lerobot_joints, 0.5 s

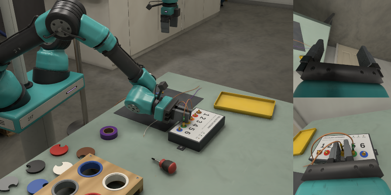R joints -14 59 93 19 -56 151, 818 -88 64, 99 1 -12, 1 -100 0, 13. L joints 8 17 105 -24 57 5, 534 441 201, 0 0 -100, 0 100 0, 94. Camera 1147 -1067 684, -39 79 -47, 90 43 -2
{"right_j1.pos": -14.4, "right_j2.pos": 58.6, "right_j3.pos": 92.8, "right_j4.pos": 19.2, "right_j5.pos": -56.1, "right_j6.pos": 150.7, "right_grip.pos": 14, "left_j1.pos": 8.0, "left_j2.pos": 17.2, "left_j3.pos": 104.7, "left_j4.pos": -23.7, "left_j5.pos": 57.5, "left_j6.pos": 4.7, "left_grip.pos": 100}

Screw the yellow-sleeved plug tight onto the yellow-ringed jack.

{"right_j1.pos": -9.9, "right_j2.pos": 56.5, "right_j3.pos": 97.8, "right_j4.pos": -5.2, "right_j5.pos": -52.3, "right_j6.pos": 162.8, "right_grip.pos": 0, "left_j1.pos": 8.0, "left_j2.pos": 17.2, "left_j3.pos": 104.7, "left_j4.pos": -23.7, "left_j5.pos": 57.5, "left_j6.pos": 4.8, "left_grip.pos": 100}
